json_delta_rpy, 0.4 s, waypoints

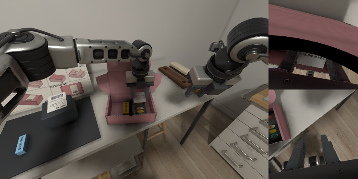R 404 -215 972, 35 0 -94, 0 -100 0, 32. L 487 -26 886, 0 0 -100, 6 -100 0, 53. Base. Head 0 40. Camera 125 0 1225, 77 -1 -64, -1 -100 0

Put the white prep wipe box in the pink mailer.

{"right": {"position": {"x": -0.1, "y": -0.3, "z": -0.4}}, "left": {"position": {"x": 0.1, "y": 0.0, "z": -41.0}, "rotation": {"roll": 0.0, "pitch": 0.0, "yaw": 0.1}, "grip": 0.38}, "base": {"forward": 0.0, "left": -0.1, "turn_left": 0.0}}
